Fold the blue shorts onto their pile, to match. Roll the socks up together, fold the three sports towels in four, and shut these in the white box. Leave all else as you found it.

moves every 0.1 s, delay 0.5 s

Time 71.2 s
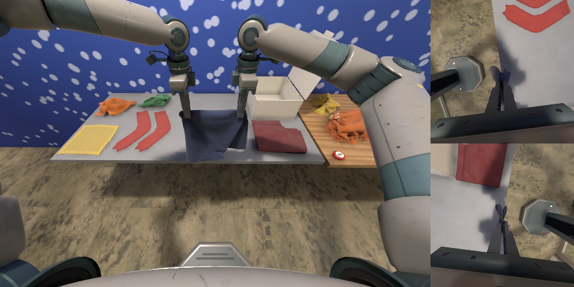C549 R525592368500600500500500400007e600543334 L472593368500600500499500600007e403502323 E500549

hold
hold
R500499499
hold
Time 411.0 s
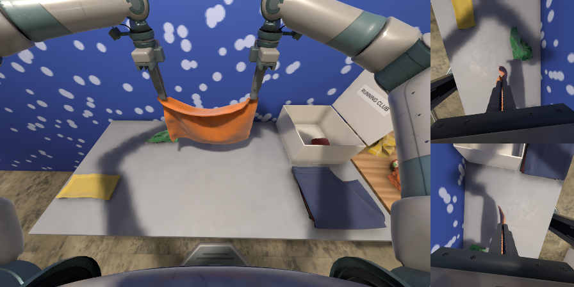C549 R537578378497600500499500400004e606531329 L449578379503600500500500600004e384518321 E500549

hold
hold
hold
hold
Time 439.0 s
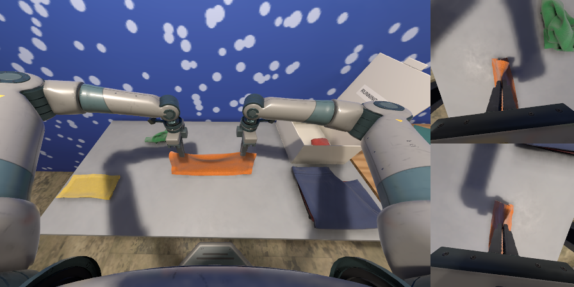C549 R533641358500600500499500400004e612566328 L460641357500600500501500600005e385547328 E500549

R500494512501501500500 L501494513
L500496507
hold
hold
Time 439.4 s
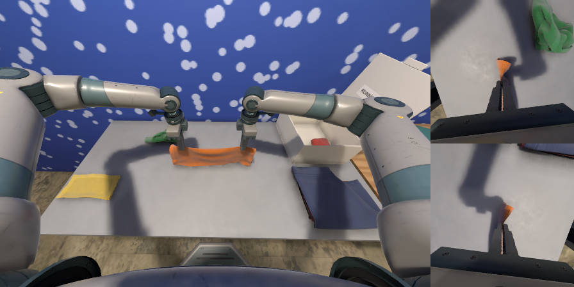C549 R534637364500600500499500400004e611564329 L460637364500600499501501600005e387545329 E500549

hold
L500499499
R500499500
hold
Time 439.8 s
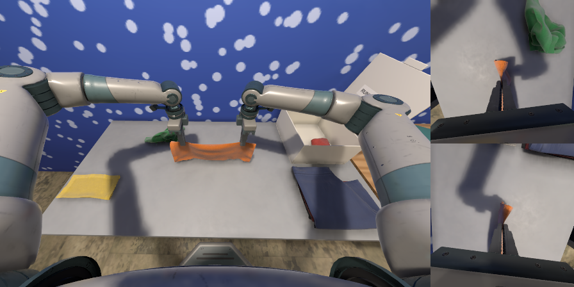C549 R533635368500600500499500400004e610563329 L460635368500600500501500600005e388545329 E500549

hold
hold
hold
hold
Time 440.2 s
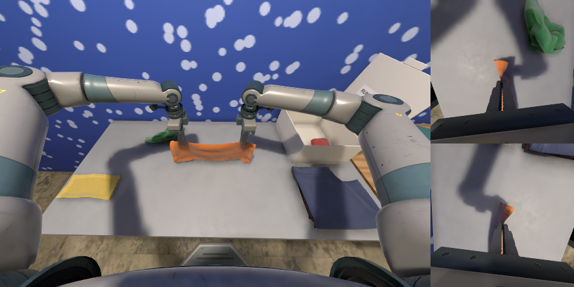C549 R534635368500600500499500400004e610563329 L460635369500600500501500600005e388545329 E500549

hold
hold
hold
hold
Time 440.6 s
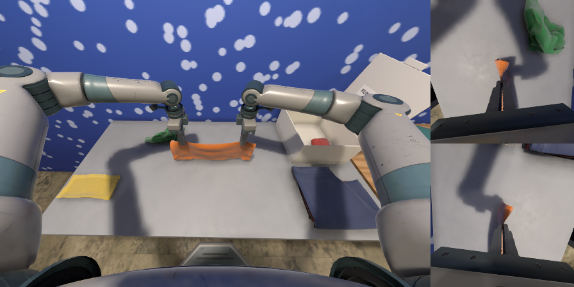C549 R533635368500600500499500400004e609563330 L460635369500600500501500600005e388545329 E500549

hold
hold
hold
hold
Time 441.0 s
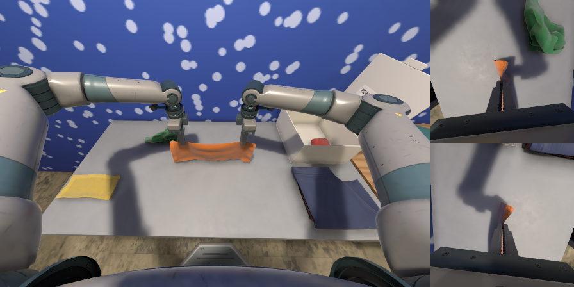C549 R533635368500600500499500400004e609563330 L460635369500600500501500600005e388545329 E500549

hold
hold
hold
hold
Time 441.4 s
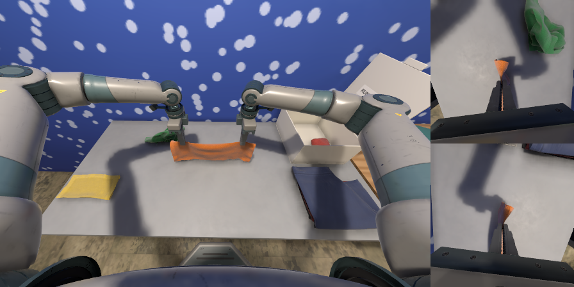C549 R533635368500600500499500400004e609563330 L460635369500600500501500600005e388545329 E500549

hold
hold
hold
hold
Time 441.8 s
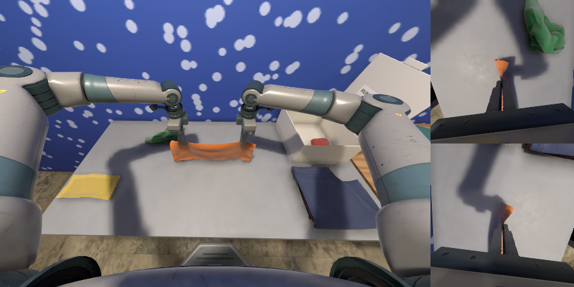C549 R533635368500600500499500400004e609563330 L460635369500600500501500600005e388545329 E500549

hold
hold
hold
hold
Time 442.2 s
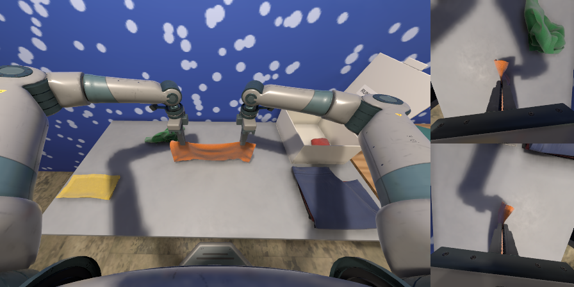C549 R533635368500600500499500400004e609563330 L460635369500600500501500600005e388545329 E500549

hold
hold
hold
hold
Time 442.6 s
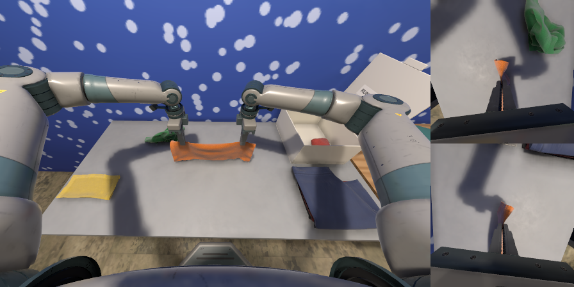C549 R533635368500600500499500400004e609563330 L460635369500600500501500600005e388545329 E500549

hold
hold
hold
hold
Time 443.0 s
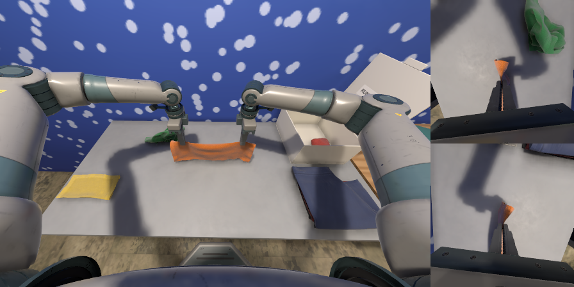C549 R533635368500600500499500400004e609563330 L460635369500600500501500600005e388545329 E500549

R501498509 L500498510
R501497520e491496505 L499497521
R502496531 L499496531
R502497535 L499497535e518500509
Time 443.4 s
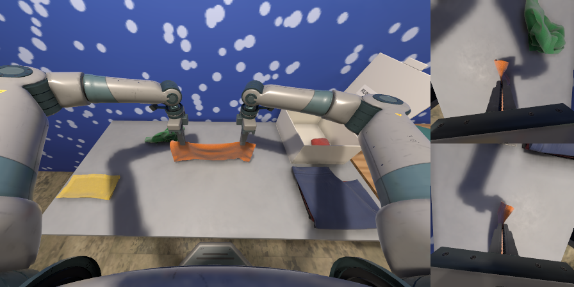C549 R533635368500600500499500400004e609563330 L460635369500600500501500600005e388545329 E500549

R501497531 L499497531e518500509
R501497523 L500497524e513502506
R501500510 L500499510502500500500
R501504499502500500500 L500503498
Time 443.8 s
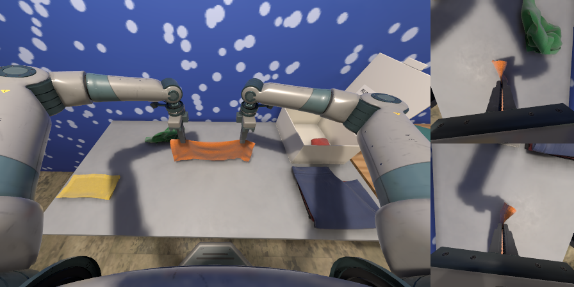C549 R534635374500600500499500400004e607562331 L460635375500600499501501600005e390546331 E500549

R500509489503500500500 L500508489503501500500
R500512484504500500500 L500512484504501500500
R500514481504500500500 L500515481505500500500
R500514480505500500500 L500514479505500500500
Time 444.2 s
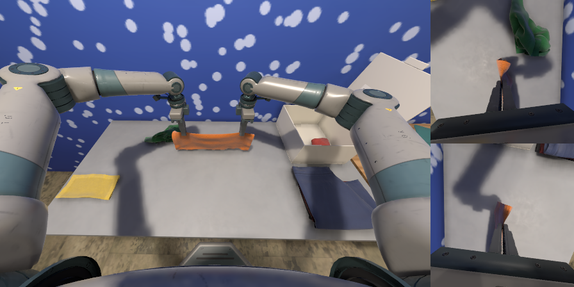C549 R534634383500600500499500400004e603561333 L460634384500600500501500600005e395545332 E500549

R500512479505500500500 L500512478505500500500
R499510477505500500500 L500510478505500500500
R500509476506500500500 L500509477506500500500e491501495
R500509476507500500500e511505493 L500509476507500500500
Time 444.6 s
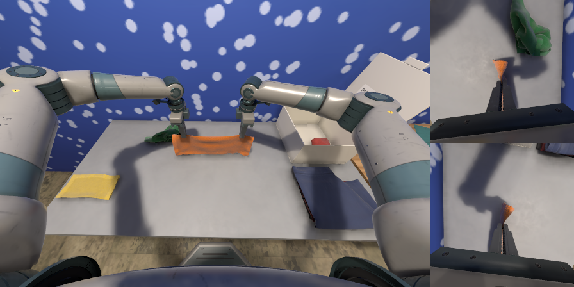C549 R534638379500600504499504400004e606564331 L460638380500600504501496600005e391547331 E500549

R500509475508500500500 L499509475508500500500
R500509475508500500500 L500510475508500500500
R500513476509500500500 L500512476509500500500
R500515477510500500500 L500514477510500500500
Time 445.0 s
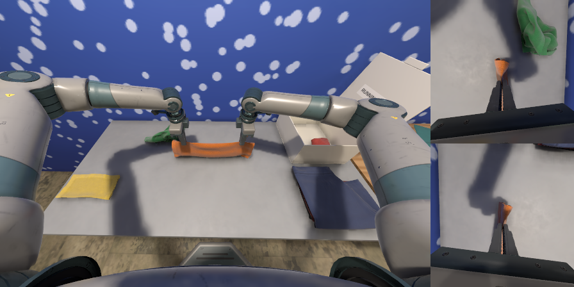C549 R534642372500599511499511401004e611566328 L460642372500599511501489599005e387548329 E500549

R500517478512500500500 L499517477512500500500
R500518478513500500500 L500518478513500500500
R500519478513500500500 L500519478514500500500
R500520478513500500500 L500519479514500500500
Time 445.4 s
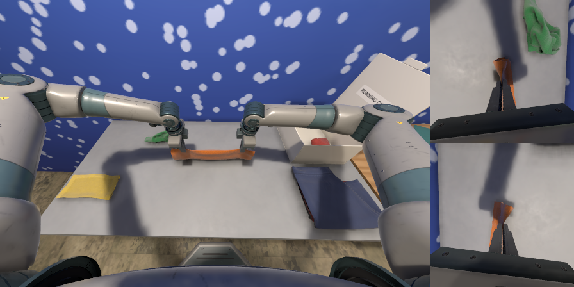C549 R534647363500598521499521402004e615569326 L460647364500598521501479598004e384550327 E500549

R500519479513500500500 L500519479513500500500
R499518479513500499500 L500518480513500500500
R499516479512500499500 L500517479512500500500
R499516479511500500500e495525493 L500516479511500500500
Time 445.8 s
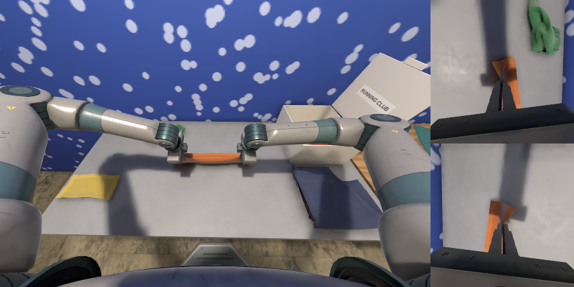C549 R534653356500593536499536407004e617577323 L459653356500593536501464593004e382558326 E500549

R500515479511500500500 L500515479510500500500
R500515479510500500500 L501514479510500500500
R500514480509500500500 L501514480510500500500
R500513482509500500500 L500512481509500499500
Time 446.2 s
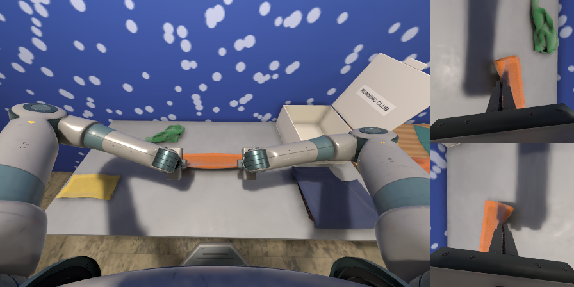C549 R534661347501586552499552414004e616587320 L459661348500586552501448586004e382570325 E500549

R500511484508500500500 L500511484508500500500e506524496
R500509486506500500500 L499509487506500500500
R500505491504500500500 L500505492504500500500
hold
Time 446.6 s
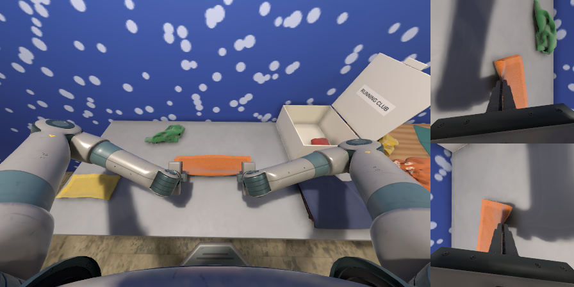C549 R534666341501580560499560420004e615596317 L460666342500580560501440580004e384582323 E500549

hold
hold
R500498501500500500510 L500498500500500500510
R500497502500500500512 L500497501500500500511
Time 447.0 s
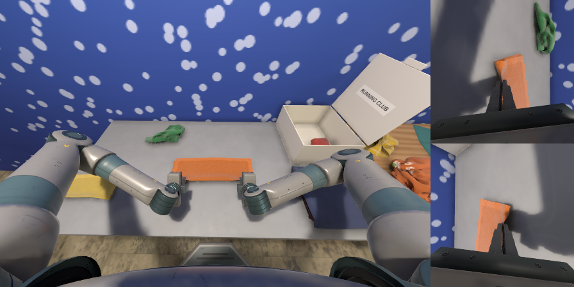C549 R534670337501575567499567425004e613603314 L459670337500575567501433575004e385590321 E500549

R500496502 L500496502
R500496502500500500508 L500496503500500500509
R500496502 L500496503
R500495502 L500496502
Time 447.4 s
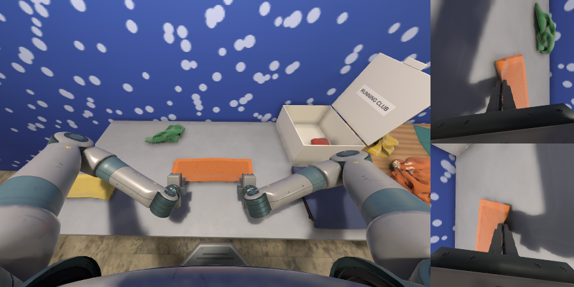C549 R534670336501574567499567426009e613604314 L459670337501574567501433574014e386590321 E500549

R500495498 L500495497
R500495493 L500495492
R500495486499500500500 L500494486499500500500
R500494482498500500500e497500502 L500494483
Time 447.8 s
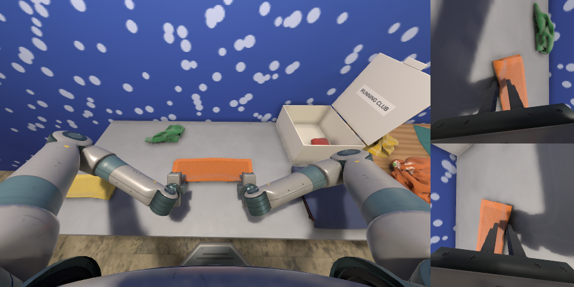C549 R534669338501574567499567426024e613603314 L459669338501575567500433575024e385588321 E500549

R500493483498500500500e497499503 L500493483498500500500
R500492487497500500503e498497503 L500492486497500500503
R500490492496500500500 L500490492496500500500
R500486498494500500503 L500487498494500500504
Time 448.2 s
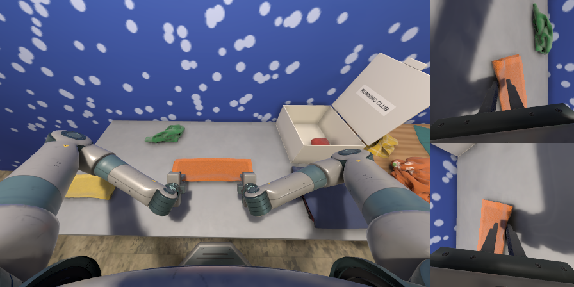C549 R534667335501575566499566425024e613603314 L459667336501575566500434575024e385589321 E500549

R500482502491500500500 L500483502491500501500e495471508
R500479504488500500504 L500479504488500501503e493463508
R501476506486500500500 L501475506486500500500e490455507
R500474506484500500503 L500474507485500500503e489452505
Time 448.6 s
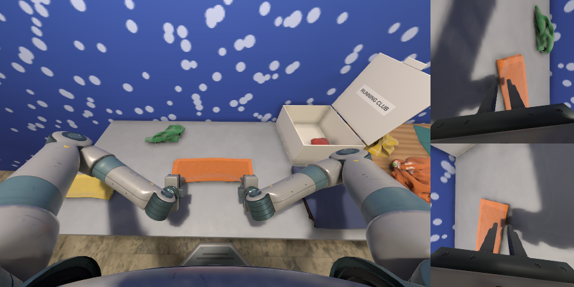C549 R534664331501577564499564423027e613602315 L459664332501577564500436577027e385588321 E500549

R500472507484500500500 L500472507484500500500
R500472507483500500503 L500472507483500500504
R500473507484500500500 L501472506483500500500
R500475506485500500504 L501475506485500500503
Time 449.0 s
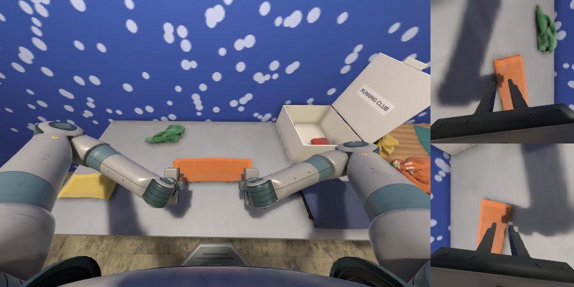C549 R534658332500585553499553415034e615593318 L459658333500585553501447585034e383577324 E500549

R500478504487500500500 L500478505487500500500
R500482503490500500500 L500482504490500500500
R500489501494500500500 L500489501494500500500
L500495500497500500500
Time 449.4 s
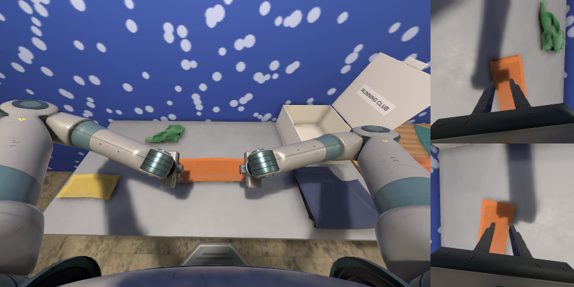C549 R534648335501594535499535406040e617580322 L459648336500594535501465594041e379560324 E500549

R500499499499500500500
R500499499
L500499499
L499499500
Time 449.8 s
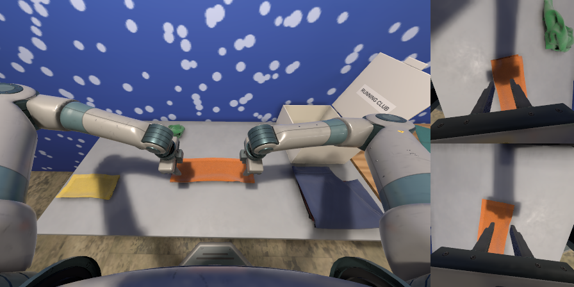C549 R534641337500598522499522402044e618573323 L459641338500598522501478598044e378551324 E500549

R497501500500504501500 L494499505
R494503502499508501503 L488498512
R491504504499511501500 L481497518
R489504505499513501500 L477496522
R487505505499515502500 L473496525499500500500
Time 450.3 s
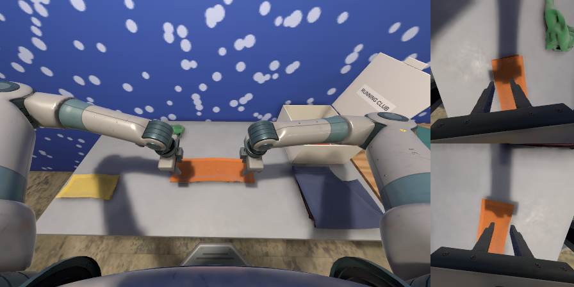C549 R534641337500598521499521402044e618573323 L459641338500598521501479598044e378551324 E500549

R487505505499516502500 L471496528e483493485
R486506505498517502500 L470496530e483491485
R485506506498519502504 L468495532500500500500e484494485
R484506506498520502500 L467495532e487496487
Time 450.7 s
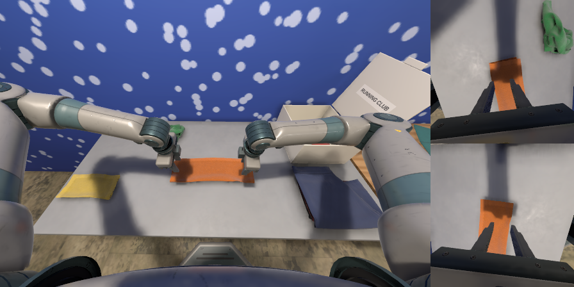C549 R531642338501598519487519403047e615575325 L454640344500598521501479598044e373550320 E500549

R483506507498521502504 L466495533
R482507507498521502500 L467495533500500500500
R482508507498522503500 L468495532
R482508508498523503500 L470495531499500500500
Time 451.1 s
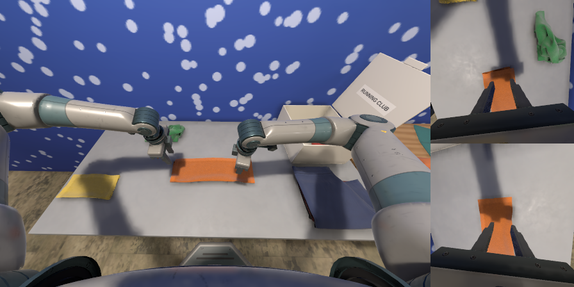C549 R526645341503599517466517407048e608579327 L443639355500598519501481598044e366547314 E500549

R482508508498523503503 L471495530
R482508508498523502500 L473496527
R482508507498522502500e480510504 L476496524
R482508507498522503500e481509503 L480496519
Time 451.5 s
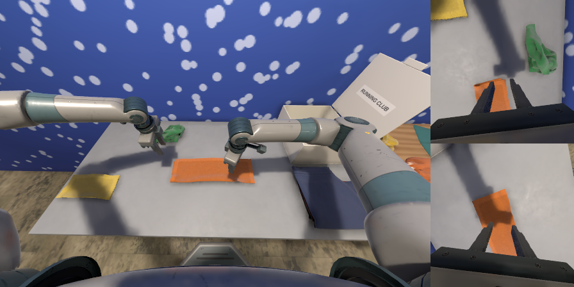C549 R520648343505599513445513417052e601583330 L432638365501598519501481598044e362547310 E500549

R482508507499522503503 L484496516500500501500
R483508507499521503500 L491497509
R484509507499520502500 L497498504
R485509506498519502500
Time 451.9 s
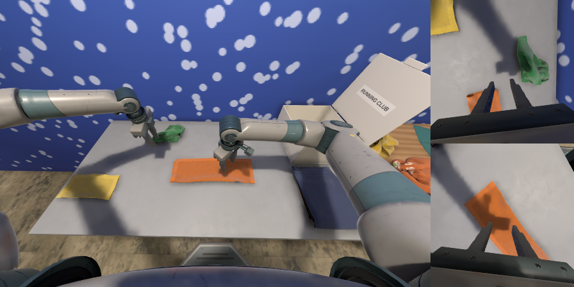C549 R514651346505600509423509437055e594588331 L422637376501598517501483598044e361547308 E500549

R485509506498519502503
R486509505499517502500
R487510505499516502500
R488510505499514502500
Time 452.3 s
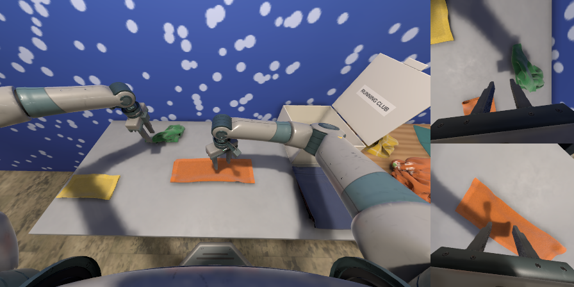C549 R507654349504600505409506459058e588591332 L417636382501599517501483599044e361547308 E500549

R490510504499512502503
R492510503500510502500
R494510502500508501500
R495510502500506501500
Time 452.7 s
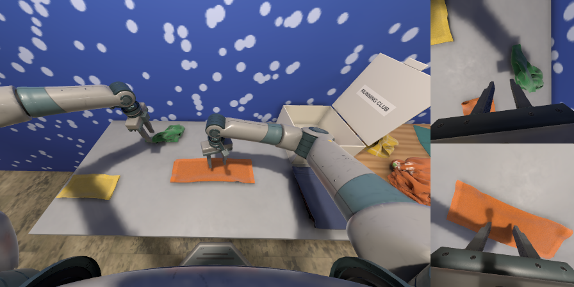C549 R502658352503600502402503481061e582595331 L416636382500599517501483599044e362547309 E500549

R497510501500504501500
R499512500
R501514499
R501516499
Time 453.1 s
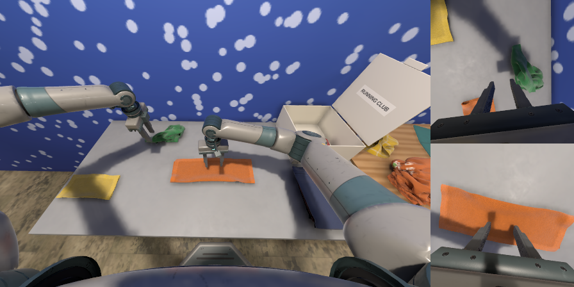C549 R498662354501600500400501497064e579599330 L416636382500599517501483598044e362547309 E500549

R501516499500500500500
R500513499
R501510499
R501505499
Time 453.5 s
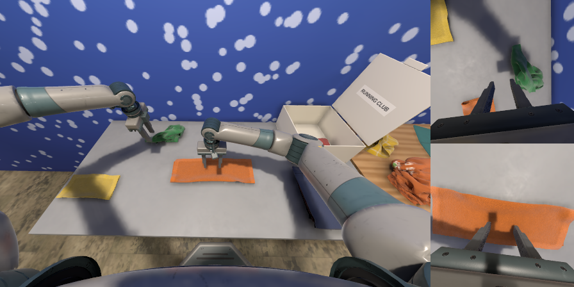C549 R497666354500600500400500501064e578602329 L416636382500599517501483598044e362547309 E500549

hold
hold
R501502499500500500490
R501502499500500500490
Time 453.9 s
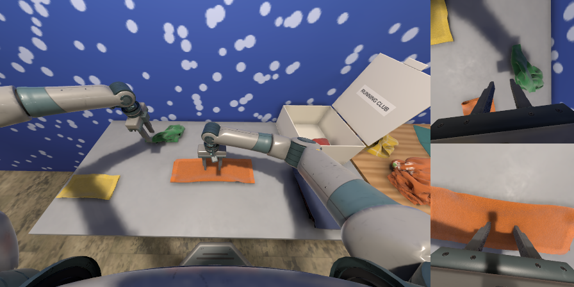C549 R496672354500600500400500501064e577604328 L416636382500599517501483598044e362547309 E500549

R501502499500500500497
R501502499500500500504
R501502499500500500491
R501502499500500500490
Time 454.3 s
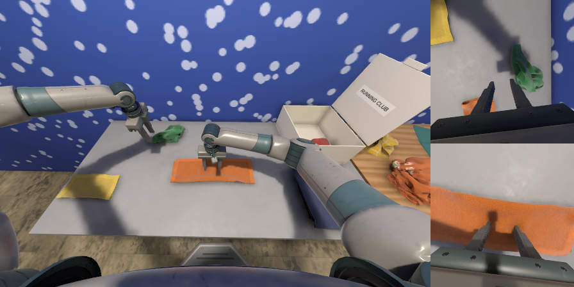C549 R496672354500600500400500501064e577604328 L416636382500599517501483598044e362547309 E500549

R502502499500500500490
hold
R502502499500500500492
hold
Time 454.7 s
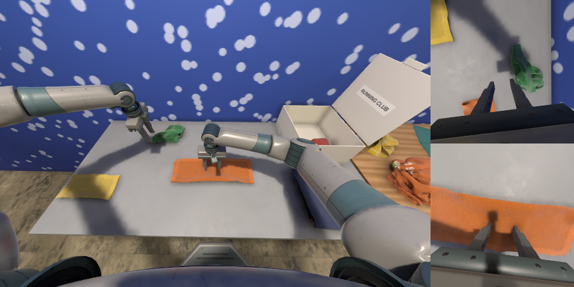C549 R496672354500600500400500501058e577604328 L416636382500599517501483598044e362547309 E500549

hold
hold
R501502499500500500492
hold
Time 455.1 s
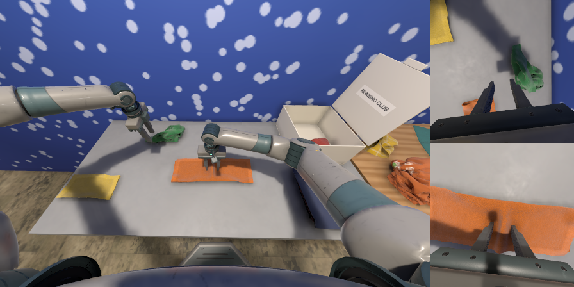C549 R496672354500600500400500501047e577604328 L416636382500599517501483598044e362547309 E500549

hold
hold
R501502498500500500492 L500499499
hold
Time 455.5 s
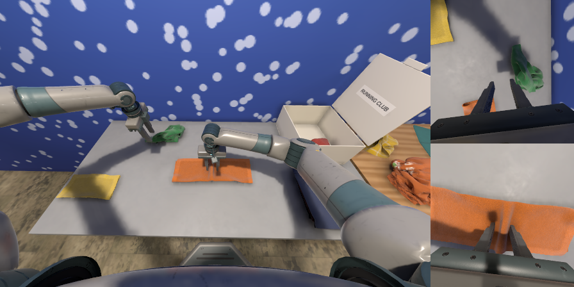C549 R496672355500600500400500501034e577604328 L416636382500599517501483598044e362547309 E500549

hold
hold
R502502498500500500492
hold
R502502499
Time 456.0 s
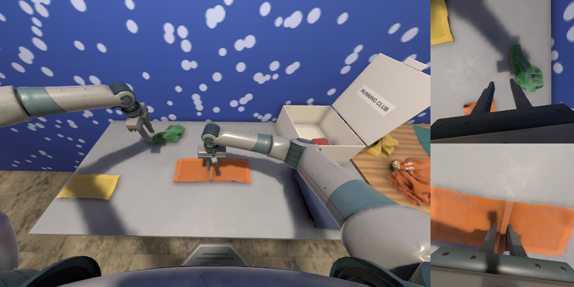C549 R496672354500600500400500501027e577604328 L416636382500599517501483598044e362547309 E500549

hold
R501502499499500500490
R501502499499500500490
hold
hold
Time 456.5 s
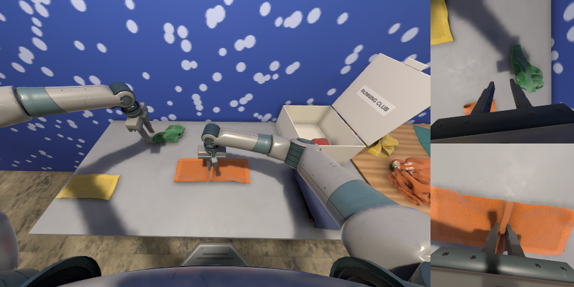C549 R496672354500600501400500501021e578604328 L416636382500599517501483598044e362547309 E500549

R502503499500500500492
hold
hold
hold
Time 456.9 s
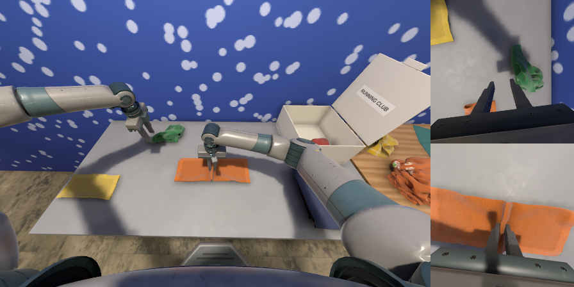C549 R496672355500600500400500501015e577604328 L416636382500598517501483598044e361547309 E500549

R502502499500500500494
hold
hold
R501503499
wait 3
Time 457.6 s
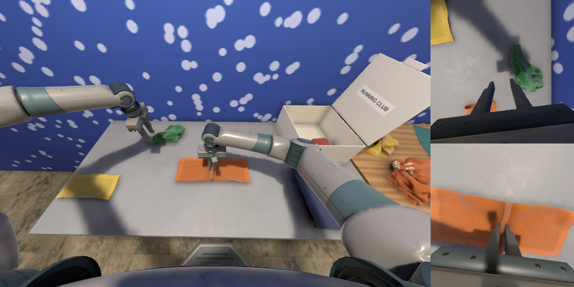C549 R496672354500600500400500501012e578604328 L416636382500599517501483598044e362547309 E500549

hold
hold
hold
L502499500
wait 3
R501498499
R501494499e501495503
R501489499
R502485499
R501481499
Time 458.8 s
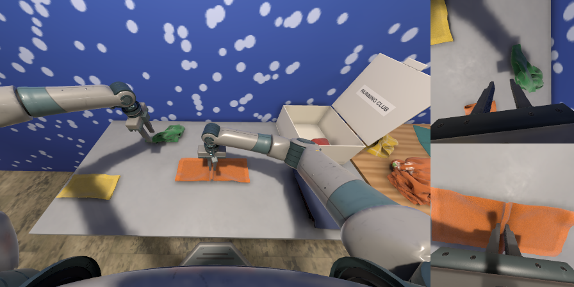C549 R496672354500600500400500501012e577604328 L417636382500599517501483598044e362547309 E500549

R501479499
R500478499
R501478499
R501478499
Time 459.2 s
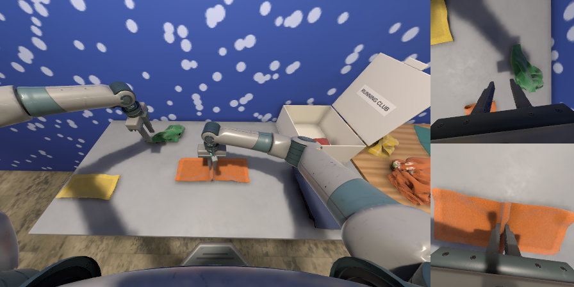C549 R496669354500600500400500501011e578602329 L417636382500599517501483599044e362547309 E500549

R501478499
R501477499
R501477499
R501475500
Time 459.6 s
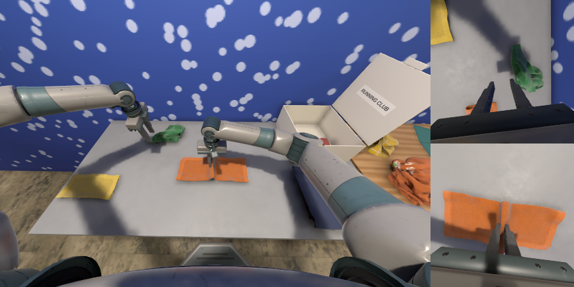C549 R496662354500600500400500501011e578599331 L417636382500599517501483598044e362547309 E500549

R502474500
R503472501e500482507
R503471500e502474509
R503470502e502467511
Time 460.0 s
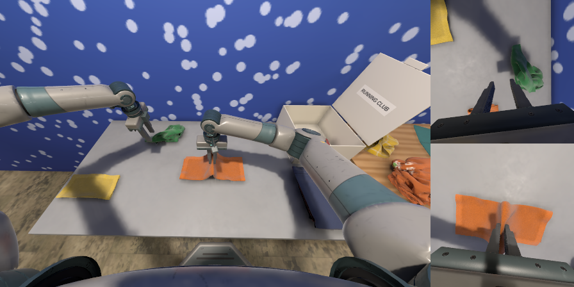C549 R497653354500600500400500501011e578595332 L417636382500599517501483599044e362547309 E500549

R503470501e502471509
R504470501e502476507
R504469501e503475506
R504470502e503468507
